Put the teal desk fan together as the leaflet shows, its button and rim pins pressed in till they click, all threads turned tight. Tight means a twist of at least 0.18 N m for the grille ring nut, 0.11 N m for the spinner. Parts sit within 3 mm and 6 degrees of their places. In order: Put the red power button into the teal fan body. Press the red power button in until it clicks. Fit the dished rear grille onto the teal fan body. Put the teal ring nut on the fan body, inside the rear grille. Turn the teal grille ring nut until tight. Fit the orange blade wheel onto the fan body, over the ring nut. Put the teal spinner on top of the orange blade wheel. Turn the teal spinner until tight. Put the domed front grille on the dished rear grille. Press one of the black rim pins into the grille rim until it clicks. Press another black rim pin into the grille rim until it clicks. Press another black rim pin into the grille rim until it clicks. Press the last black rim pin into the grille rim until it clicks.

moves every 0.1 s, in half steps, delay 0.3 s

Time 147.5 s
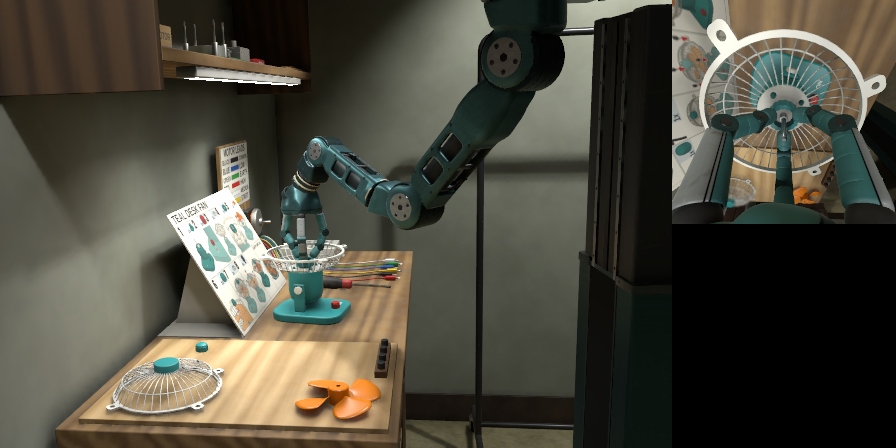C511 R481585617502600500587498451024t500481652i518510652m482511652e538550564

R500498500500386500500
R500498500499386501500t500514493i481489489m519489489
R500498500499386501500t500513494i482489490m518490490
R499500499499394501500
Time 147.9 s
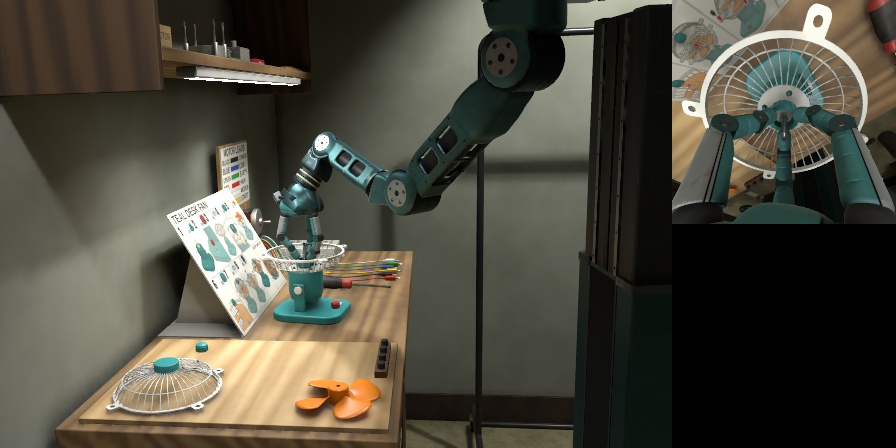C511 R481585617501600500595499530024t500481652i518510652m482511652e538545571

R499506499499434501500
R499514499500486500500i482490490
R499516499501546499500
R500516500500592500500i483490491m517490491
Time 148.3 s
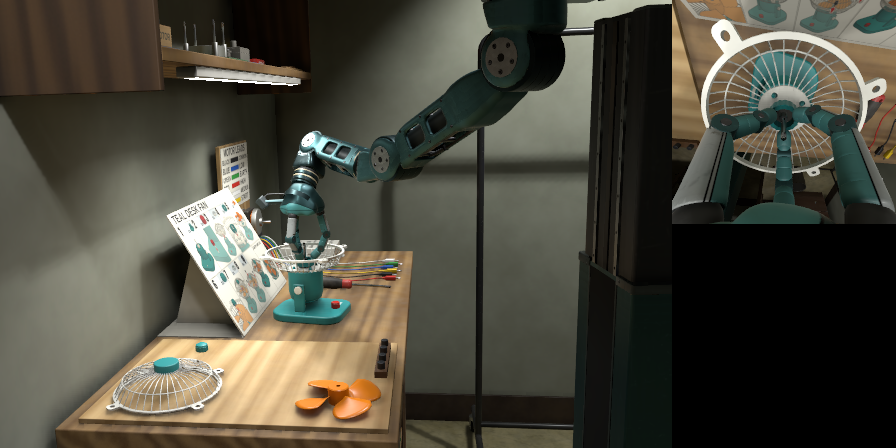C511 R481585617500600500546500589024t500481652i518510652m482511652e531529581

R500516500499612501500
R500516500500616500500
R499516499500618500500
R499516499499618501500
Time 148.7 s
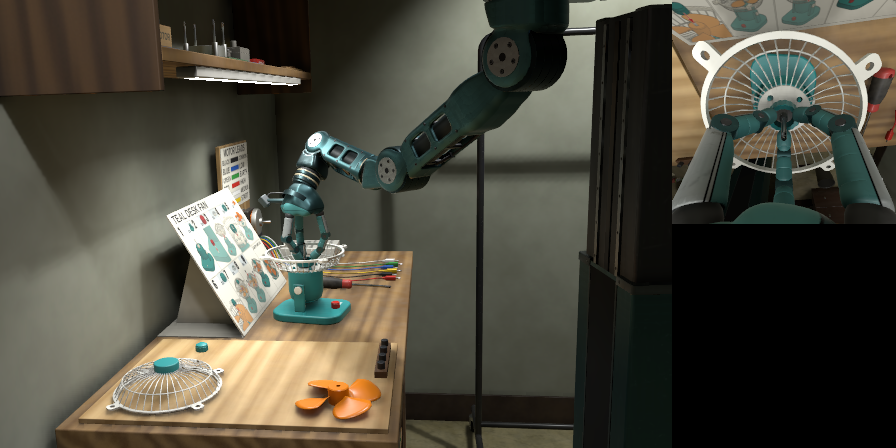C511 R481585617500600501577499564024t500481652i518510652m482511652e534535579

R499516499499616501500
R499514499501610501500
R499508499501568501500
R497502500501516501500
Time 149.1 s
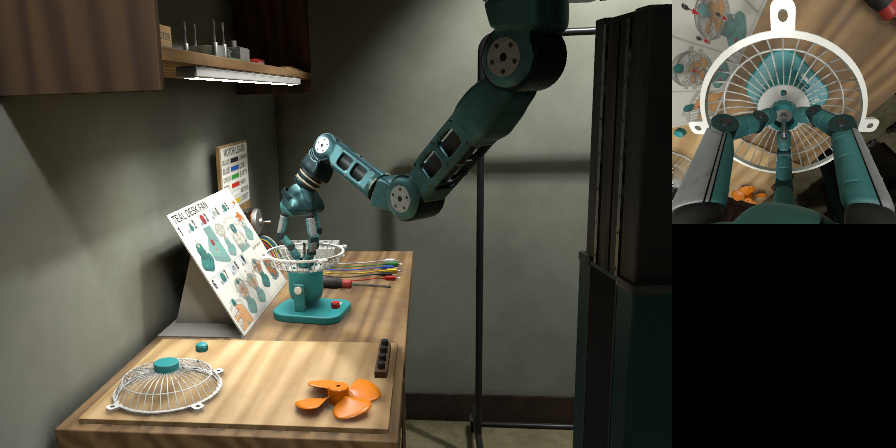C511 R481585617501600500599499483024t500481652i518510652m482511652e539547569

R499500499500458500500
R499500499500412500500
R500500500499392501500
R500500500500386503500
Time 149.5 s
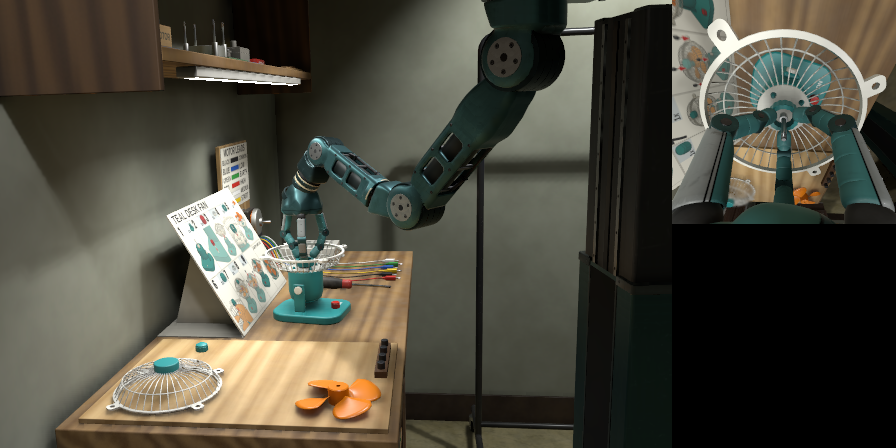C511 R481585617501600500587499451024t500481652i518510653m482511652e538551564

R500500500500386503500t500512495
R500500500500386500500m516491491
R499500501500386500500
R499502499500394500500t500511495i484491492m515491492
